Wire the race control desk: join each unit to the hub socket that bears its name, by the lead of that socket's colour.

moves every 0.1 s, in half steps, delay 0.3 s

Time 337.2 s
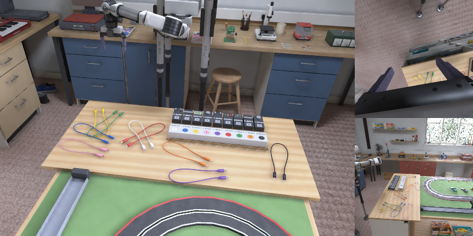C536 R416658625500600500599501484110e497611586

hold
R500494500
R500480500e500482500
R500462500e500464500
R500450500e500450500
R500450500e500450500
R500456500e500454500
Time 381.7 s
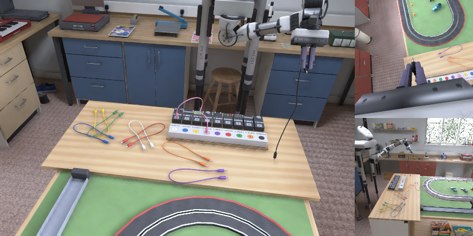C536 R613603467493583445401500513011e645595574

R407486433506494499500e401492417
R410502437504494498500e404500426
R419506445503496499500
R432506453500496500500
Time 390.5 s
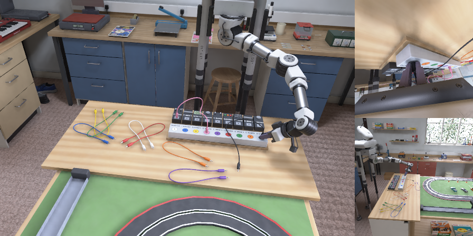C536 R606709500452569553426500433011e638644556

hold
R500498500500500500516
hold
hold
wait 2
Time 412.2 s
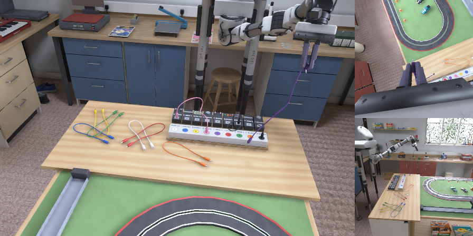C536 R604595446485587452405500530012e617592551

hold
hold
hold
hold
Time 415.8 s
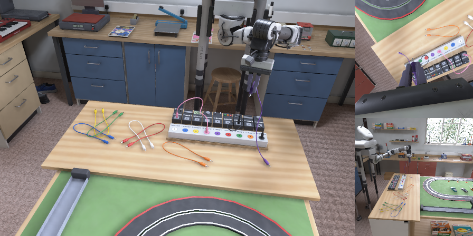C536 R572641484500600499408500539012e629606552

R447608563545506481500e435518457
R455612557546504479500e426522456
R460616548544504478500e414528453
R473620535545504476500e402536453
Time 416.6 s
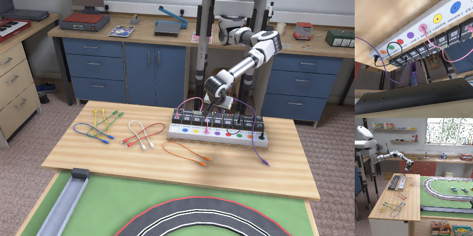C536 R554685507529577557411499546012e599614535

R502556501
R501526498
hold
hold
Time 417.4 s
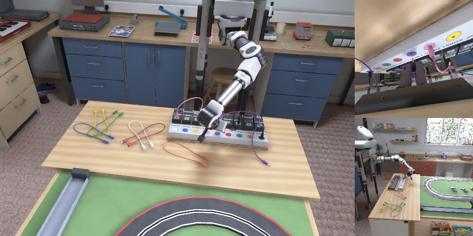C536 R554703507533570563411500547012e590625532

hold
hold
hold
hold
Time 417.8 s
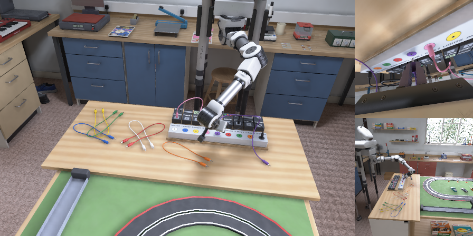C536 R554703507533570563411500546012e590625532

hold
hold
hold
hold
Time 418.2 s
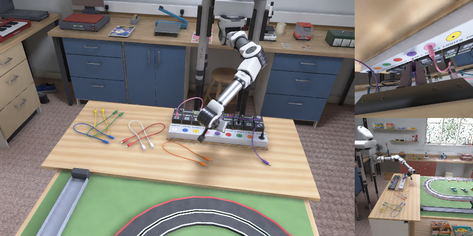C536 R554703507533570563411500546012e590625532

hold
R502506501496500502500
R503512502493500503500
R503514502
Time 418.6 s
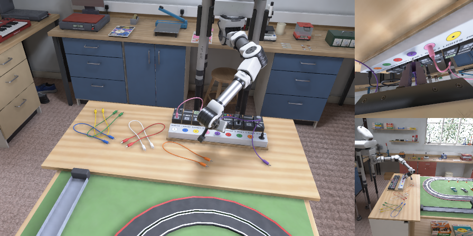C536 R554703507533570563411500546012e590625532

R500512500
R498514499
R500512500
R502512501
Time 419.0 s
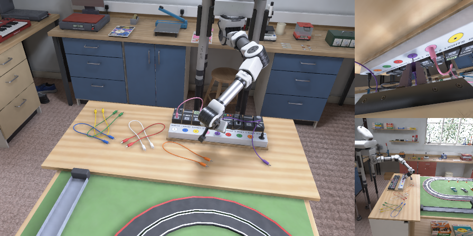C536 R555706508532572561411500546012e592625532

R500512500
hold
hold
hold
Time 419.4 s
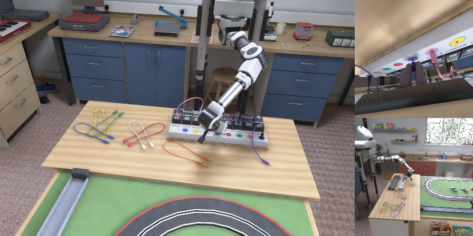C536 R554708508532572561411500547012e591627532

hold
R500514500
R500524500
R500530500
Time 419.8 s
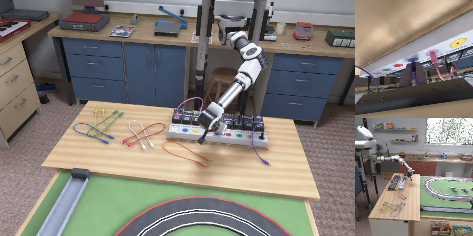C536 R554708508532572561412500547012e591627532

R500532500
R500528500
R500522500
R500514500
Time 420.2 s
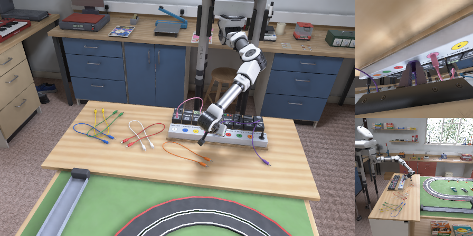C536 R554710507533571562411500547012e589629532

R500504500
R500500500
R500498500
hold
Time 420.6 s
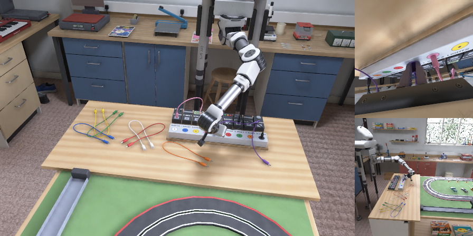C536 R554710507533571562411500546012e590629532

hold
R500498500500498500516
hold
hold
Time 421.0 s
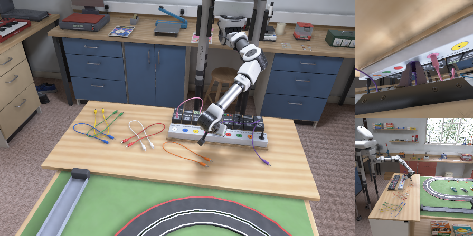C536 R554710508532572561411500547012e591628532

hold
hold
hold
R498490496
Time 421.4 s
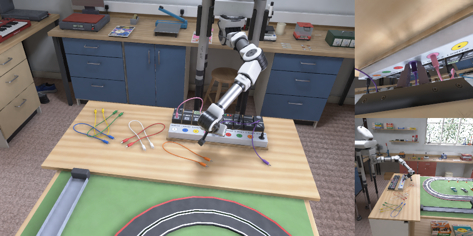C536 R554710508532572562411500546028e591628532

R495468490
R493434477490500505500
R497402467474500515500
R513390461454492521500
R534400460438478527500
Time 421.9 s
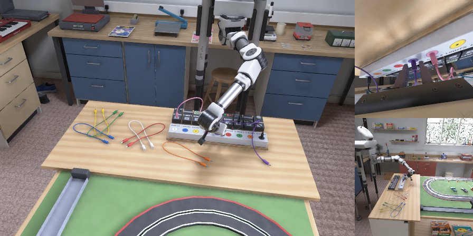C536 R554706506531572561411500546028e591624532

R554424458429462527500e651418580
R569446458428448521500e658462591
R576476458430436513500e643500589
R584508456434432508500e609500582
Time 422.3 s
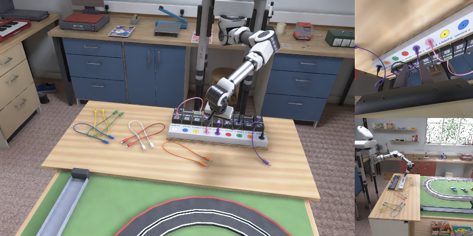C536 R558685498514593535407500537028e613603543

R590536454436430498500e580512564
R598558452438428490500e554518543
R597574450440428484500e525528513
R599586451445430478500
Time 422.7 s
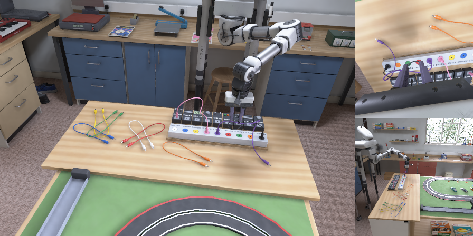C536 R573682490501599490400500494028e636603559

R589592456455438474500
R574592461464450475500
R552582473477466481500
R529564483
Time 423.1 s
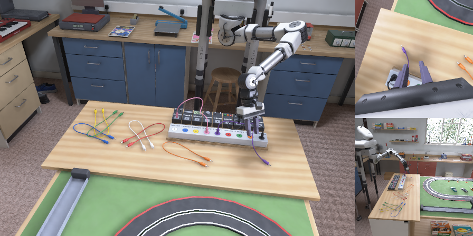C536 R593697480525587458415500448028e639610559

R514538492
R504518498
hold
hold
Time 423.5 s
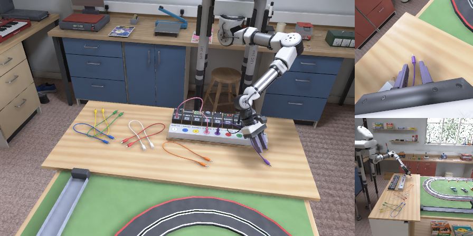C536 R602712475542578454427499432028e636620554

hold
hold
R509508494506500506500
R516518486514502511500
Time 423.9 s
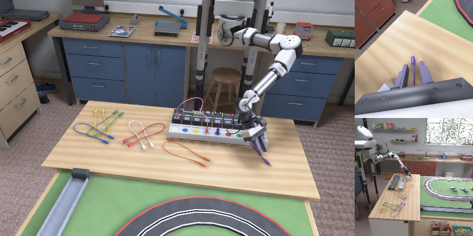C536 R602713475542578454427500432028e635621553

R522524483518502516500
R519524484517502515500
R517528487511502509500
R511530490
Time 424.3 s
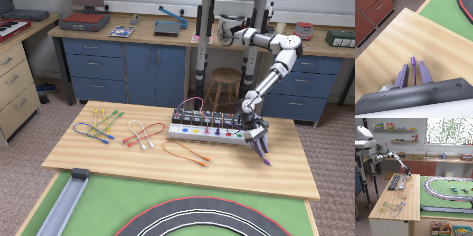C536 R604715473538583459426500432028e637622554

R506528494
R502520497
R500514500
R499510502
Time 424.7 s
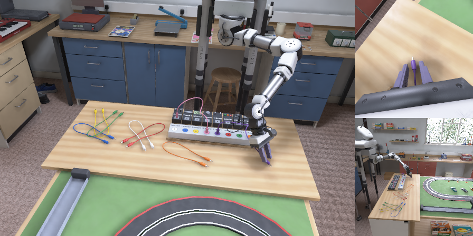C536 R607721471533587464426500433028e637626554

R500506500
hold
hold
R500504500500500500472
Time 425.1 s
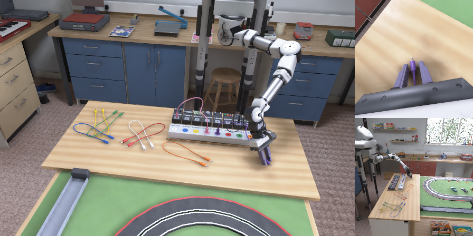C536 R607723470533587463426500433027e637628554

hold
hold
hold
hold
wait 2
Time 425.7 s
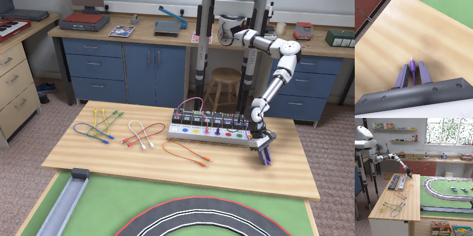C536 R606723470533587463426499433013e636628554

hold
R501480503
R493452503503502499500
R471414501507516504500e506438513
R447394505512534507500e507426519
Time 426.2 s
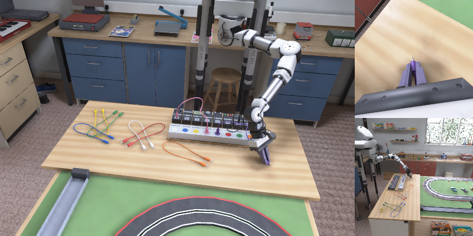C536 R607722470533587463426500433011e637627554

R425388507519554512500e506428520
R412394513525570513500
R400404518530580512500
R395410522532586508500
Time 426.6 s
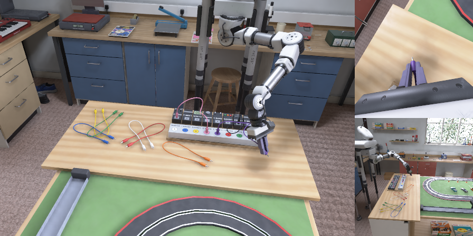C536 R597703471522591464413501450011e638614557

R393416528534588502500
R395420533534588498500
R396426539533588492500
R401432542533588488500
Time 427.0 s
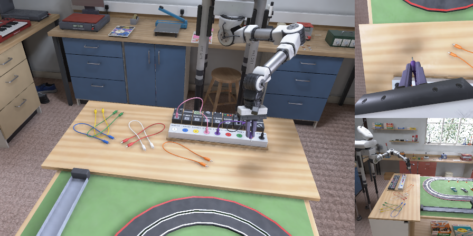C536 R577685476500598478400501506011e635607556

R405436547530588481500
R409440552528588477500
R413448557523588474500
R415460560520588472500
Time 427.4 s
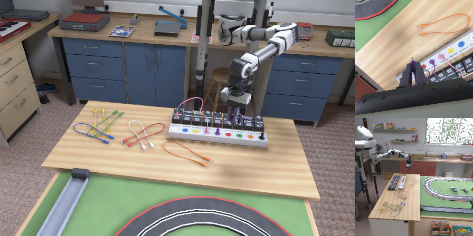C536 R557670484502600501422501562011e621604547

R422482565514588471500
R427502568508588468500
R435524575504588467500
R439538580499588467500
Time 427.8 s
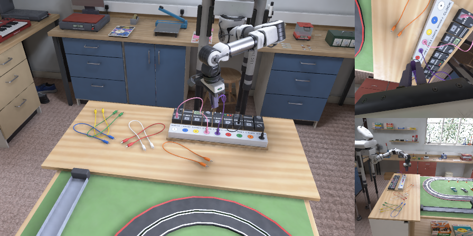C536 R540662497524597506473501596011e603599541

R447552585494588468500
R452560588488586469500
R458570590485584472500
R464578588483582475500
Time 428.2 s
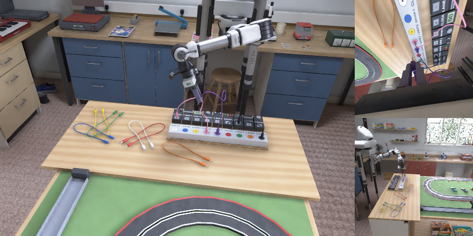C536 R528669513544588484534501594011e589597538

R472586584481578481500
R479592576481570486500
R485598562485550490500e429556486
R492596542492528495500
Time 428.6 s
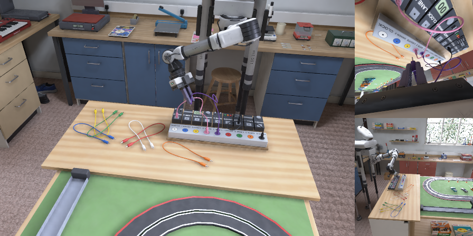C536 R521685530539576448580500560012e575598537

R496578521497512498500
R500552507
R500526500
R501510498
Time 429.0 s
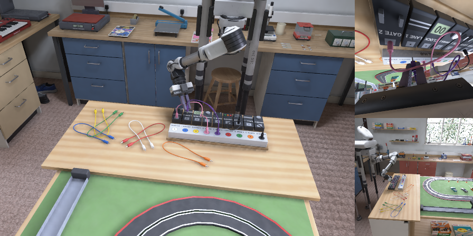C536 R519703540528570434592500539012e563610535

hold
hold
hold
hold
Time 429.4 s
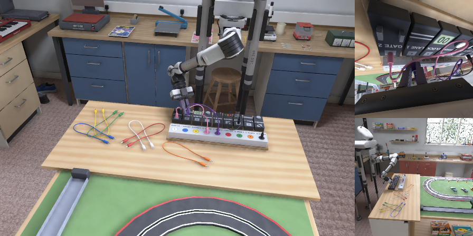C536 R519706540528570434592500538012e562612534

R500504500510500504500
R499508502519500507500
R500510500
R500510500
R500510500502500501500
R500512500
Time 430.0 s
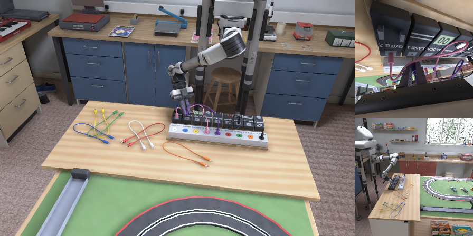C536 R519707540526575440592499538012e567612534

R502512501
R500512500
R498510499
hold
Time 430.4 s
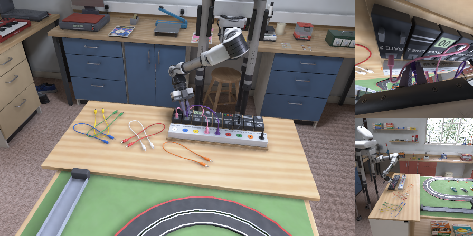C536 R519709540525576441592500539012e567613533

hold
hold
R500512500
R500522500
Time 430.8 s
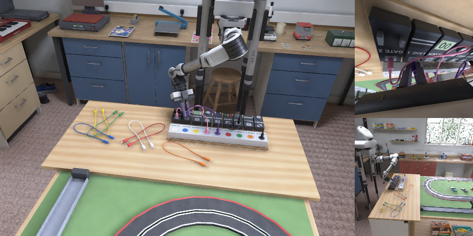C536 R519710540525576441592499539012e566614533

R500528500
R500526500
R500524500
R498522499
R500512500
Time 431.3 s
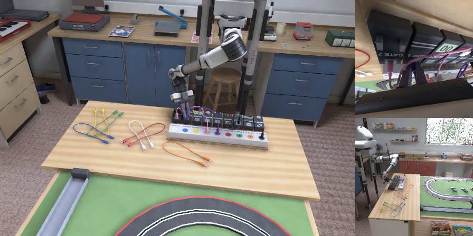C536 R519712540525575439592500539012e565616533

R500502500
R500500500
R498498499
hold
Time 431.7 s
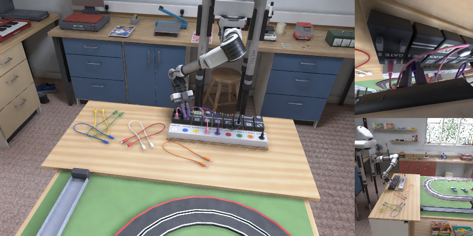C536 R519712540525575439592500539011e565615533

hold
R498498499500500500516
hold
hold
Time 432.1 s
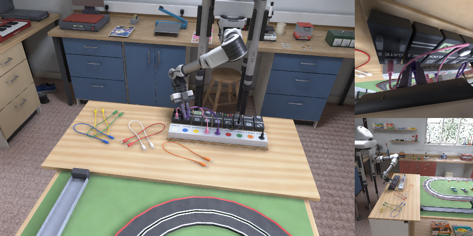C536 R519712540525576441592499538011e566615533

hold
hold
hold
R500488504
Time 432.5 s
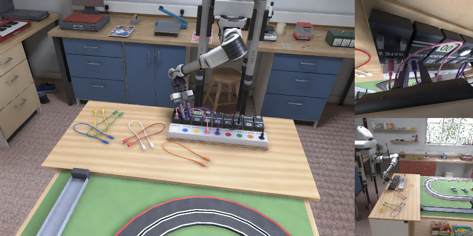C536 R519712540525576441592499538027e566615533

R496466510
R492434514505492503500
R487404518515478507500
R480386513525460516500e557450510
R471386505536442525500e574468506
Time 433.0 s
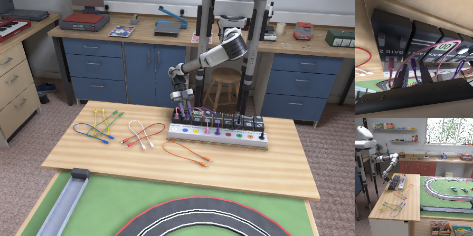C536 R519708541525577441592499539027e567610534

R462396493540430534500e573490503
R452410479538426540500
R444424470535426545500
R435434460529426551500
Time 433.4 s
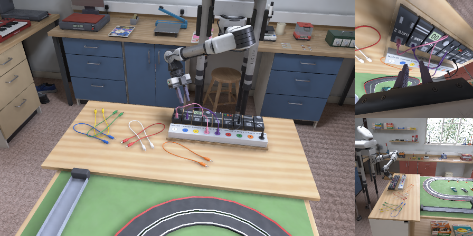C536 R514686543529589465576500565027e580603535

R429448451521426553500
R423462443513426555500
R416492438506428555500
R410526432500428557500
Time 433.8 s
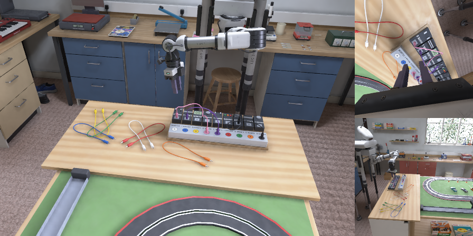C536 R502670537507600497535500594027e590607535

R410558430492432554500
R411578431487436551500
R413588436483442543500
R418594439481448538500e456580487
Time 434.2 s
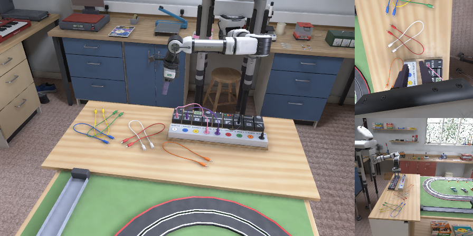C536 R485670524470595496484500599027e593616534

R423598443479452534500
R429604447478458528500
R439604455482466522500
R450602467487480513500
